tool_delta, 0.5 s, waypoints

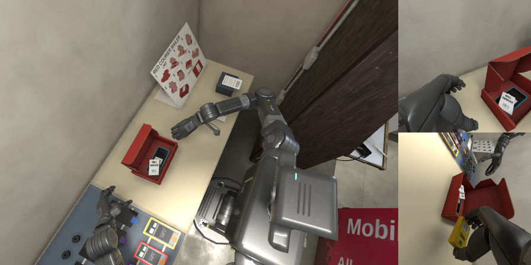R -69 891 380, -33 88 34, -71 0 -70, 65, tips 15 8 124, 21 88 125, 4 88 126, -13 83 122, -28 84 109. L -319 840 55, 29 85 45, 84 0 -54, 83, tips 15 2 125, 21 -96 126, 4 -96 126, -13 -97 121, -27 -93 108. Base. Camera 1873, 2 92 39, 100 -2 0

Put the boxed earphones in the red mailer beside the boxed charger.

R522603492478501460486t500511499i500495500m500495500r500500500l500500500 L499499500500500500499t500500500i500500500m500500500r500500500l499497499 B500500500
